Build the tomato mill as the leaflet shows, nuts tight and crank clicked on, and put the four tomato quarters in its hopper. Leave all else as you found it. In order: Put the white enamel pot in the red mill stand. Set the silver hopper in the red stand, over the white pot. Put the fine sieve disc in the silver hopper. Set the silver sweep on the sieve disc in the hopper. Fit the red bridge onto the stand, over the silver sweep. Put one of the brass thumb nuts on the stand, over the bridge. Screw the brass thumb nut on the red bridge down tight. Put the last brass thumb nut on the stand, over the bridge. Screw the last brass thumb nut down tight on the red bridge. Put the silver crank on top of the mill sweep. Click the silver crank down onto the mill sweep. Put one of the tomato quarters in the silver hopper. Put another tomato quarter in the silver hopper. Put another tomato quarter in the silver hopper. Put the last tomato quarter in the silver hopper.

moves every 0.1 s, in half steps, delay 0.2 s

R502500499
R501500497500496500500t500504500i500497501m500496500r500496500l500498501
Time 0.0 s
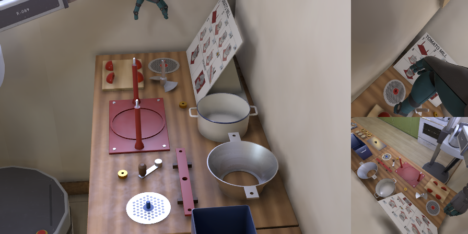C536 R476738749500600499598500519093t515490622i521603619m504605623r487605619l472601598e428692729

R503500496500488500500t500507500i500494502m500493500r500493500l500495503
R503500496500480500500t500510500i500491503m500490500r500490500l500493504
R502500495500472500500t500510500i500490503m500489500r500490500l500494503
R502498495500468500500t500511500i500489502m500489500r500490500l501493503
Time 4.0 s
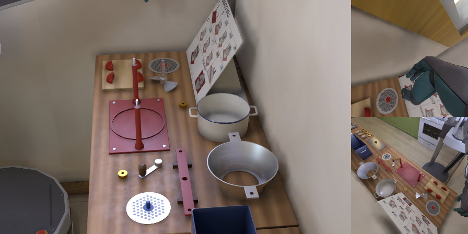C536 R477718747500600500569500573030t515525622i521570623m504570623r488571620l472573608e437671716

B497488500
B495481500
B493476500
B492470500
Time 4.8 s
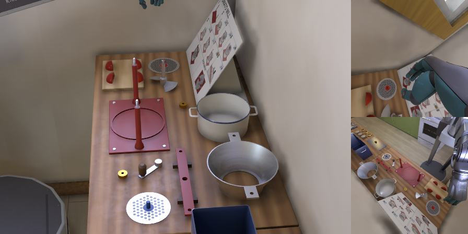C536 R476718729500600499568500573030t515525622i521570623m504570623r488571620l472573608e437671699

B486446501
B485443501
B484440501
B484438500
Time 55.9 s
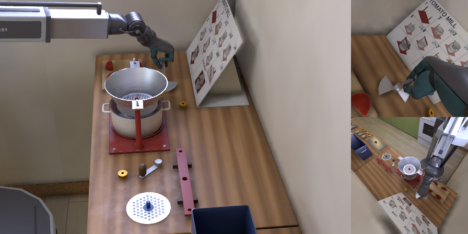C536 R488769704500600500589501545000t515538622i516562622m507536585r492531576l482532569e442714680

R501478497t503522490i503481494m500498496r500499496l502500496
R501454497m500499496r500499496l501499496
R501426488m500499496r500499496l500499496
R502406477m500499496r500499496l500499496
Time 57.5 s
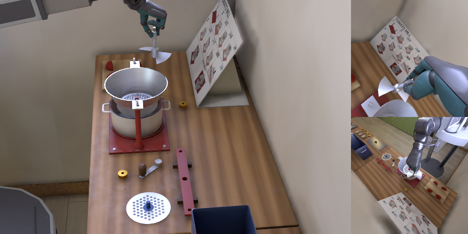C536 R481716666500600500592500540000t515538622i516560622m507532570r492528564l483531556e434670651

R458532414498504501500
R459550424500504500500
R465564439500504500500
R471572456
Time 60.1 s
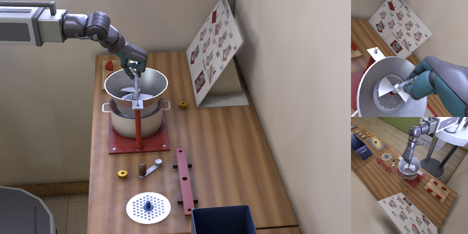C536 R467740638500600500594500535000t515538622i516560622m507532570r492528564l483531556e418689627

R501508502
R501508502
R500510500
R500512500
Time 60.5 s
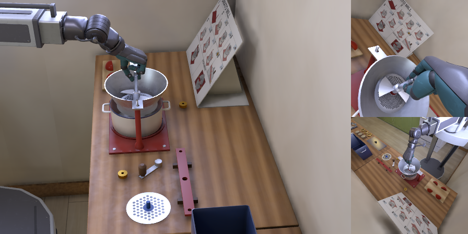C536 R467742638500600500594500535000t515538622i516560622m507532570r492528564l483531556e418691627

R500510500
R503510501t504521490i503482494m500501500
R502506499
R502502499
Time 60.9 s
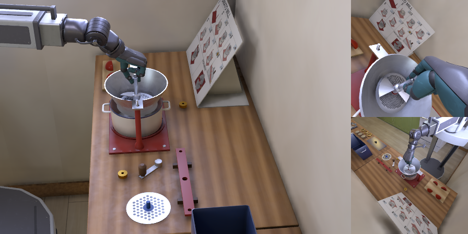C536 R467744638500600500594500535000t515538622i516560622m507532570r492528564l483531556e417693627

hold
hold
Rt502511496i502490498r500500499
Rt499500500i500499500r500500501
Rt500499500i500501500r499500500
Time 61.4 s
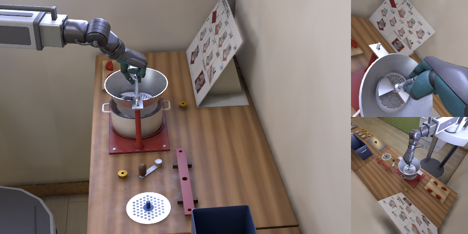C536 R467745638500600500594500535000t515538621i516561622m507533570r492528564l483531556e417694627

Rr500500499
Rt501500499i500501500r500500499
Rt501499499i500501500
Rt500495499i499505500m500500501r500500501
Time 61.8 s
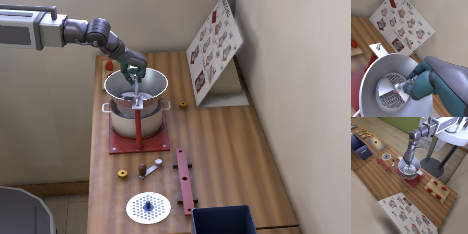C536 R467745638500600500594500535000t515536622i516563622m507533570r492528564l483531556e417694627

Rt500491500i499507500m500502505r499501505l500500502
R500498500i499505501m500501510l500500508
R500478500t500495501m500500509r499503507l499501511
R502458499i500499500m500502509r500502507l500500506
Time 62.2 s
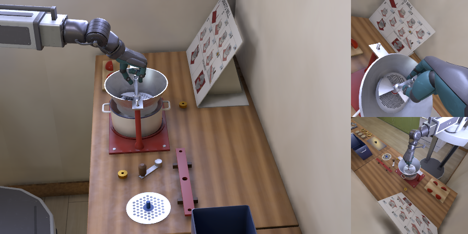C536 R467745638500600500594500535003t515532621i515567622m507533572r492528566l483531557e417694627

R502454499i500498500m499502507r500501507
R503460501m499502504l500501502
R503478501m500501503l500501505
R502492499m500501502
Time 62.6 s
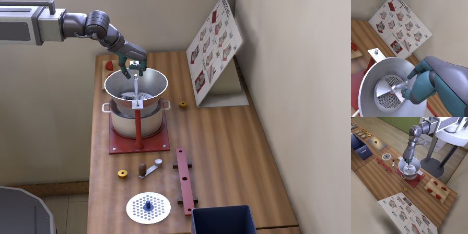C536 R467737638500600499594500535010t515527622i515569623m507535583r492531575l482531565e417688627

hold
hold
hold
hold
Rt500499500i500502500m500500501
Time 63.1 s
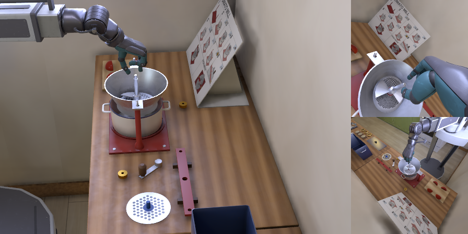C536 R467734638500600500594500535010t515527622i515568623m506536587r491531578l482532570e417685627

Rt499492502i501511501m499506511
Rt499479502i503523499m498525528
Rt500469500i505529497m499547533
Rt501472498i507525495m501555523
Ri506514497m502544509
Rm502526501
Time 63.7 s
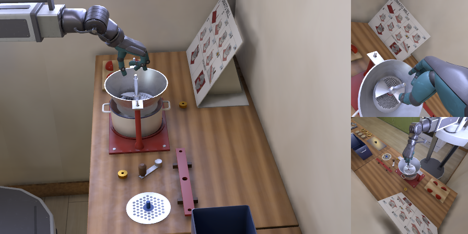C536 R467734638500600500594500535051t514508624i518589622m504559614r491531578l482532570e417685627

hold
hold
R515496486t500504500i500497501m500495500
R531494468t500508500i500494502m500490500
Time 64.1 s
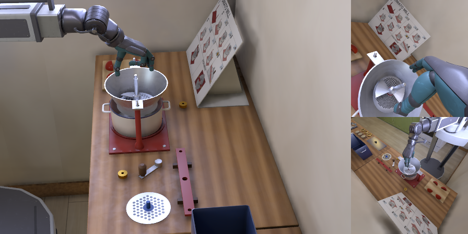C536 R467734638500600500594500535093t515491622i523603619m507604623r491531578l482532570e417685627

R549500446t499510500i500491503m500488500
R562508428t499511500i500490503m500489500
R566516419500502500500t500511500i500489502m500489500
R561522417500506500500t500511500i500489501m500489500
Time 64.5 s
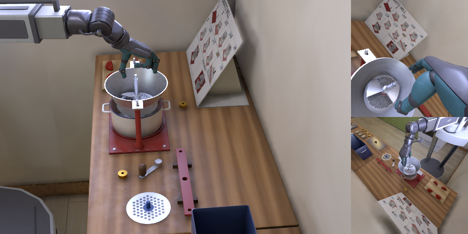C536 R473734631500600500594501535083t515498622i524597621m507596623r491531578l482532570e424685622

R557528417500510500500t500509500i500489500m500489500
R555534418499512498500t500507500i500490500m500489500
R552540417499512498500t500505500i500495500m500495500
R548542417500510500500t500505500i500495500m500496500
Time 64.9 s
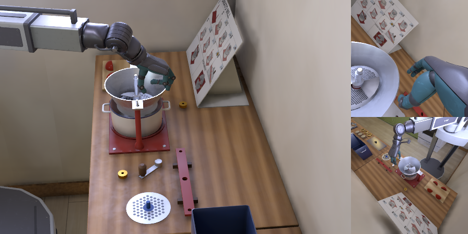C536 R486738613499600500595501532057t515511622i523583623m506582623r491531578l482532570e437688607

R543548417498510501500t499500500i500499500
R540552419497512499500t501510498i500491499m500491498r500500498l500500499
R535558419499512498500t500498500i500499500m500499500r500501500l500501501
R532560421499512498500t500501500m500502500
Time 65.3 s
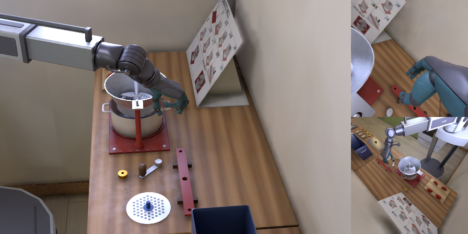C536 R497748595499600501597501524044t515517622i523577623m506575623r491531578l482532570e448696592

R526564424497512499500t500504499i500499500m500501500
R523566426498512501500t500502500i500501500m500502500l500500501
R519568432500510500500
R515566436499508498500r500499499
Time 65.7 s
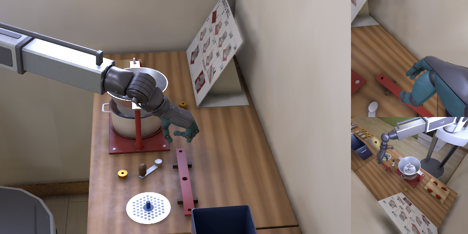C536 R504761577499600500599501515040t515519622i523574623m506574623r491532579l482533570e454708579

R509554455
R502538474
R501518488
hold
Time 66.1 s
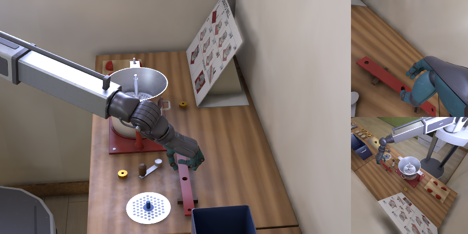C536 R507776564500600501600500509040t515520622i524575623m507575623r491531579l482532570e458720568

R501500502
hold
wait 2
R501514502
R501528502500502500500t500502500i500499500m500499500
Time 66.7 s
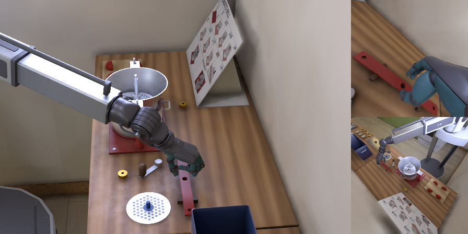C536 R507778562500600500600500509040t515520622i524575623m507575623r491531578l482532570e458723566

R501532502t500505500i500496500m500496500
R499526503
R499516503t500504500i500496500m500496500
Rt500504500i500496500m500496500
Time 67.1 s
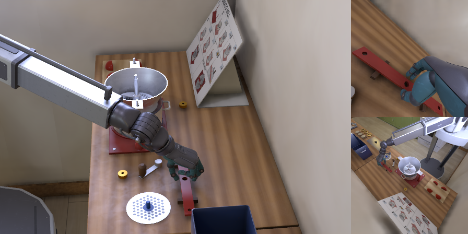C536 R507784562500600500600500509034t515523622i524573623m506573623r491531578l482532570e458727567

Rm500496500
Rt500501500i500496500m500496500
Rt500503499i500499500m500499500
Rt501511497i500496499m500496498r500499497l501499498
Rt502518494i499493498m499492497r500499496l501499496
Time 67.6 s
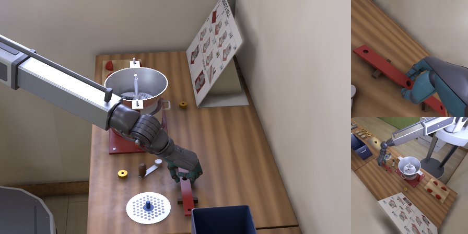C536 R507785563500600500600500509028t515526622i524568623m507568623r491531578l482532570e458729567

Rt502519493i499491498m499491496r500499496l502499496
Rm499490497r500499496l502499496
Rt502518494r500499496l501499496
R502496499r500499496l501499496
R502476499r500499496l501499496
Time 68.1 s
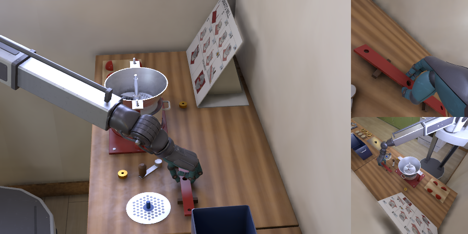C536 R507785563500600500600500509025t515528621i524568623m506568622r492530575l483531566e458729567

R502450504t501518494r500499496l501500497
R500422513r500499496
R499402525r500499496l500501498
R498400539
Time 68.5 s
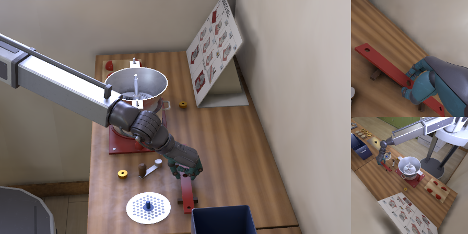C536 R507780563500600500600500509025t516528621i524568623m506568623r492529570l484530560e458724567

R494404550r500500496l500501498
R488412560
R481420568
R475428574
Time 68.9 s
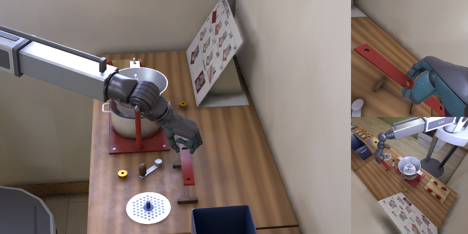C536 R506758570500600500600500508025t515528621i524568623m506568623r492528567l484531558e456706574

R470434578i499491498r500501497
R464444583
R459454586
R455462588
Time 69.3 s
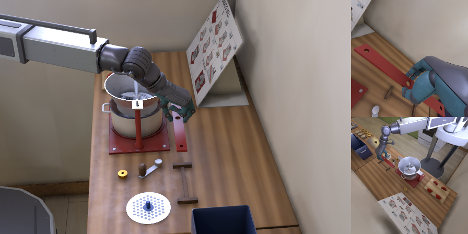C536 R501742586500600500600500508025t515528621i524568623m506568623r492528565l483531557e450691589

R451470590
R447476590
R444482589
R444490589
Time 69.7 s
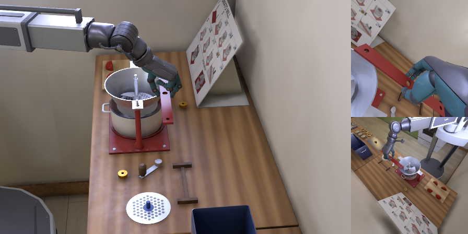C536 R490733606500600500600500508025t515528621i524568623m506568623r492529564l483531556e439684606

R443498587
R442506584
R445510577
R459514557
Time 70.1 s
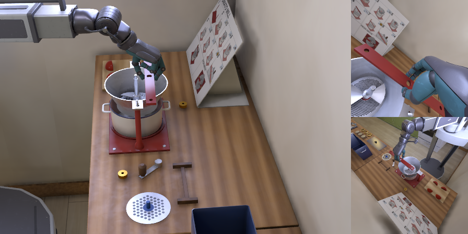C536 R478731625500600499600500508025t515528621i524568623m506568623r492529564l483531556e425683623

R475516535
R489510517
hold
R502500499
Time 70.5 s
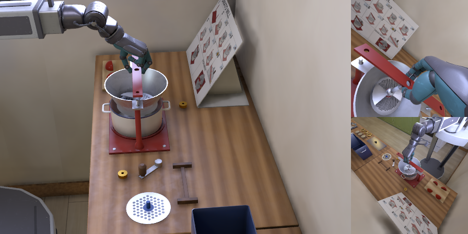C536 R468734638500600500600500508025t515528621i524568623m506568623r492529564l483531556e416685633

hold
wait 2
R502500499t501517495m500490496
R501502497499498498500
R499506498
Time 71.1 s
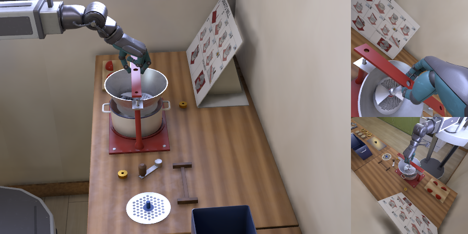C536 R467735639500600500600500508025t515528621i524568623m506568623r492529564l483531556e415685634

R499506498499498498500
R501506497499498498500
R501508497499498498500
R500510500
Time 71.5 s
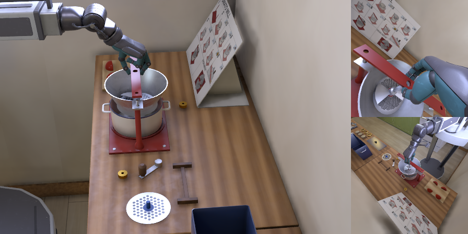C536 R467736639501600499600499510025t515528622i524568622m506568622r492529564l483531556e415687634

R500510500
R502510499
R502510499
R502510499
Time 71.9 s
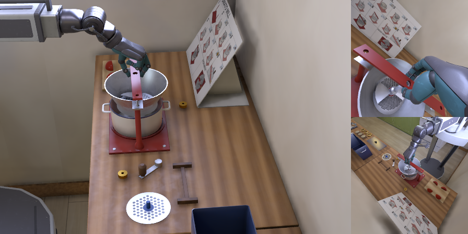C536 R467738639502600499599498511025t515528622i524568622m506568622r492529564l483531556e414689633

R502510499
R502508499
R501508502
R501510502
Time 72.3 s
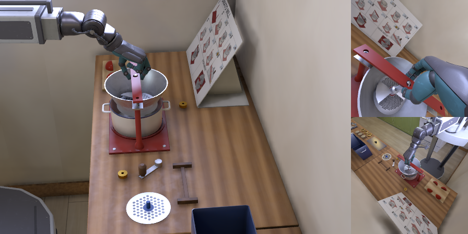C536 R467740638502600499599498511025t515528622i524568622m506568622r492529564l483531556e414691633

R502498499
hold
hold
hold
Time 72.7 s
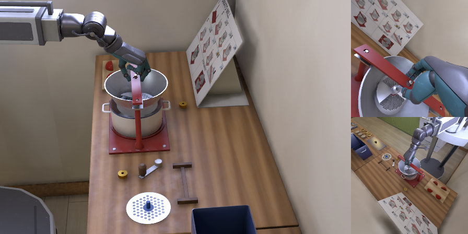C536 R467741639502600499599498511025t515527622i524568622m506567622r492529564l483531556e414691633

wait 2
R500490500
R500480500
R502476499
R502478499
